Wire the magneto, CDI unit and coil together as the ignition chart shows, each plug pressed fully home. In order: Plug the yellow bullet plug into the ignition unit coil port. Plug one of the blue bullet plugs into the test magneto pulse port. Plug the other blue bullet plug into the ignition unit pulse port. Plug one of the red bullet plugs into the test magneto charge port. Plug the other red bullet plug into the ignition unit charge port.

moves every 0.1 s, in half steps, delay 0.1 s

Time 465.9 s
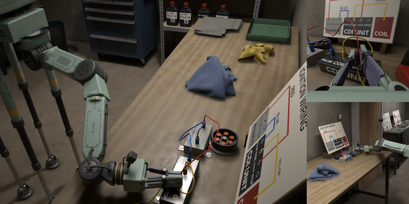C535 R508661379600503491491498400011e437625467

R500514500
R500508500
R500502500
R500498500
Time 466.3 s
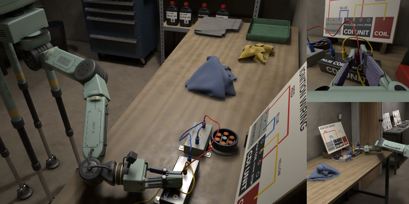C535 R508661379599504491491498400011e437625467

R498496501
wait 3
R498494501
hold
hold
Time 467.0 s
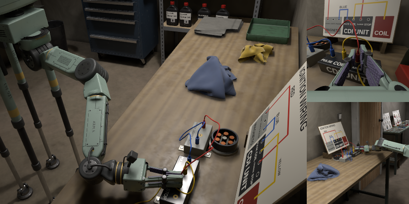C535 R508661379599506491491498400011e437624468

R498498501499500498528
R498500501
R493498501
R483496501501500502500
R466484503501502504500
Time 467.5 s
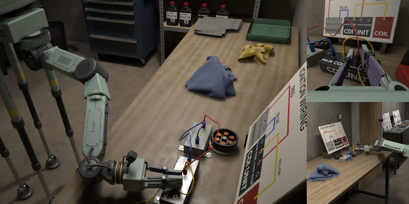C535 R508661379599505491491498400019e437624468

R451472507502504509500
R439460512504508517500
R434452514509512529500e517422548
R435444519513520544500e520410564
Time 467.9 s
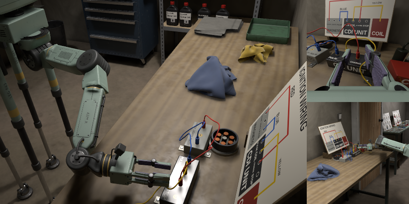C535 R498656380598512487487499401039e440616473

R440444519515524555500
R447450518515524555500e521446574
R452456514514522548500e522482560
R465468511510518536500e518498540
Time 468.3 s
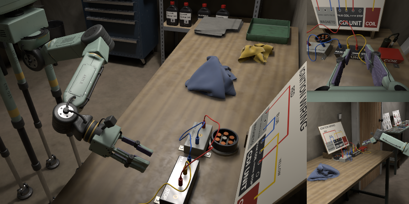C535 R486645384587543476473501404039e444600488

R480480507505512525500e509498524
R490490503503506513500
hold
hold
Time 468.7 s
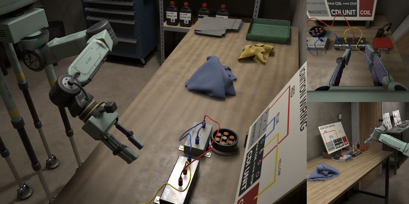C535 R479639386571564470461500408039e447599494

hold
hold
hold
hold
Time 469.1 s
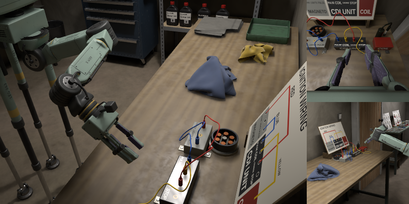C535 R479639386571564470461500408039e447599494

hold
hold
hold
hold
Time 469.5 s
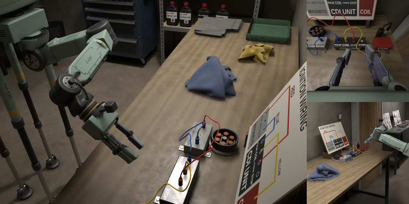C535 R479639386571564470461500408039e447599494

done
